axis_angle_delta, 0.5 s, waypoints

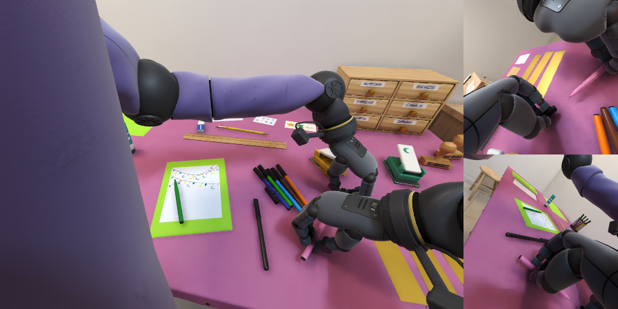R 405 138 772, -5 16 -99, -24 96 17, 3, tips 17 29 105, 26 47 106, 7 47 107. L 534 170 773, 1 2 -100, -27 96 2, 4, tips 17 -30 105, 26 -50 106, 7 -50 106. Camera 205 73 1068, 44 67 -60, 83 -55 0

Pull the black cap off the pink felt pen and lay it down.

right position: 0.0 0.0 -0.7; rotation: -0.22 -0.96 -0.17 0.1; gripper: 0.0; thumb: 0.1 1.5 -0.5; index: 0.0 -1.1 -0.6; middle: 0.0 -0.5 -0.2
left position: 0.1 0.1 -0.7; rotation: 0.73 -0.67 -0.14 0.1; gripper: 0.0; thumb: 0.0 -1.3 -0.4; index: 0.0 0.9 -0.4; middle: 0.0 0.5 -0.2
